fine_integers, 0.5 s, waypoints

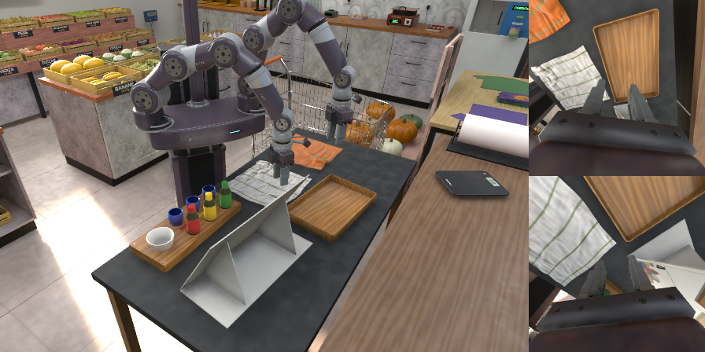R 325 176 156, 1 0 -100, 100 0 1, 42. L 323 393 271, -1 -1 -100, 100 1 -1, 42. Base. Camera 1246 -337 836, -76 37 -54, 43 90 2
32475,17637,15586,22228,22166,91,4153,32288,39316,27067,-22139,-22266,242,4200,0,0,0

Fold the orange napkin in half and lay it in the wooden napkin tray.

32441,17710,15581,22224,22158,93,4153,32216,39383,27061,-22140,-22269,237,4200,-1917,9539,2957
